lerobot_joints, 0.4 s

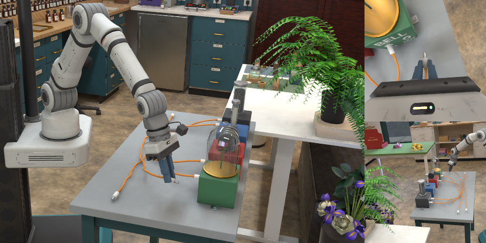R joints 55 32 95 10 36 -25, 436 -504 69, 25 -19 -95, -60 -80 0, 12. Torso joints 362. Camera 290 -1605 687, 14 92 -37, 99 -13 6
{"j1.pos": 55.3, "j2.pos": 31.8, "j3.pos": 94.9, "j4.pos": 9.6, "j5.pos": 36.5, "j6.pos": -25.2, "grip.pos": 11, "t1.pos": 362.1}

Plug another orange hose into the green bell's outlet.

{"j1.pos": 53.4, "j2.pos": 36.8, "j3.pos": 89.6, "j4.pos": 16.1, "j5.pos": 39.1, "j6.pos": -44.3, "grip.pos": 0, "t1.pos": 362.2}
